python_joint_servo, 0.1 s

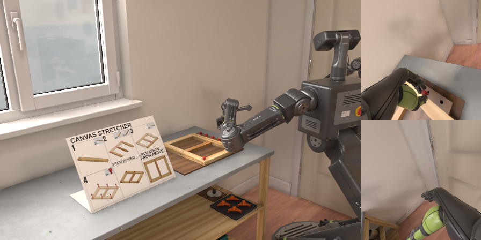R joints 10 61 32 124 78 -89 81, 419 -353 288, 35 71 -61, 80 -57 -21, 96, tips 15 -12 123, 21 106 124, 4 106 125, -13 107 122, -28 104 102. L joints 15 63 -14 122 56 -71 21, 435 305 73, 0 0 -100, -97 26 0, 9, tips 15 -33 124, 24 -58 125, 6 -55 126, -9 -40 63, -21 -39 57. Torso joints 294. Base. Camera -1043 1278 712, 86 -41 -30, -43 -90 -2
right.servo_j([0.182, 1.065, 0.561, 2.166, 1.360, -1.548, 1.413])
right.gripper.move(0.096)
right.move_thumb(0.015, -0.012, 0.123)
right.move_index(0.021, 0.106, 0.124)
right.move_middle(0.004, 0.106, 0.125)
right.move_ring(-0.013, 0.107, 0.122)
right.move_little(-0.028, 0.104, 0.102)
left.servo_j([0.271, 1.104, -0.246, 2.132, 0.979, -1.243, 0.374])
left.gripper.move(0.009)
left.move_thumb(0.015, -0.033, 0.124)
left.move_index(0.024, -0.058, 0.125)
left.move_middle(0.006, -0.055, 0.126)
left.move_ring(-0.009, -0.040, 0.063)
left.move_little(-0.021, -0.039, 0.057)
torso.move(0.294)
base.move(0.000, 0.000, 0.000)

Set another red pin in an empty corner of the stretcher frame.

left.servo_j([0.072, 1.248, -0.105, 2.199, 1.118, -1.115, 0.288])
left.gripper.move(0.000)
left.move_thumb(0.016, -0.042, 0.121)
left.move_index(0.023, -0.052, 0.123)
left.move_middle(0.006, -0.050, 0.123)
left.move_ring(-0.010, -0.040, 0.061)
left.move_little(-0.021, -0.040, 0.055)
